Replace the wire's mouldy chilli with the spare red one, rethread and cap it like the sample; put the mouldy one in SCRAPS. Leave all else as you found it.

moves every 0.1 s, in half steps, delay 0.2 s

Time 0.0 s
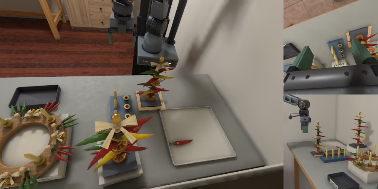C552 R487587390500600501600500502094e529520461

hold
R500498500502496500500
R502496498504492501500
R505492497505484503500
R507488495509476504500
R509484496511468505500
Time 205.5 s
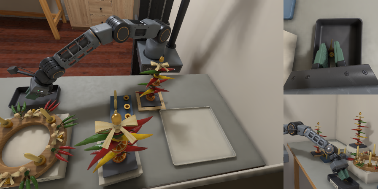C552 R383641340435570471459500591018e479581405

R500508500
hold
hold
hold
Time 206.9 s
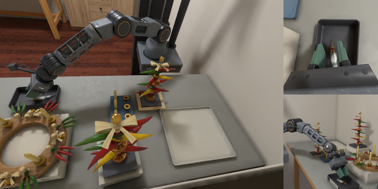C552 R387631342434569470458500591030e483566408

R537420527500500498540
R528442521500500498535
R518464512
R509484506
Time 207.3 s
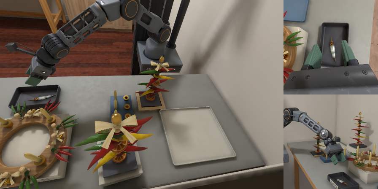C552 R394613348434569470459500591059e490551414

hold
hold
hold
hold
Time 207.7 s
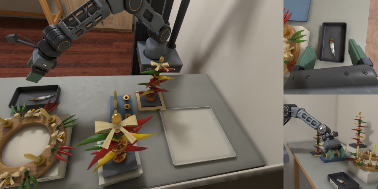C552 R396609349435569470459500591080e491549415

hold
hold
hold
hold
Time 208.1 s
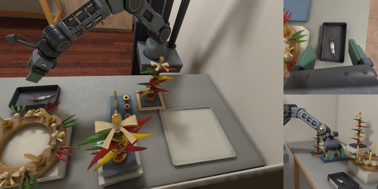C552 R396610349435569470459500591080e491549415

hold
hold
hold
hold
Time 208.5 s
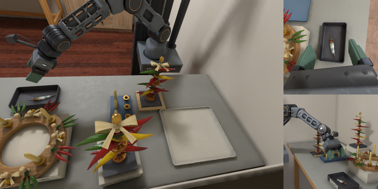C552 R396610349435569470459500591080e491549415

done
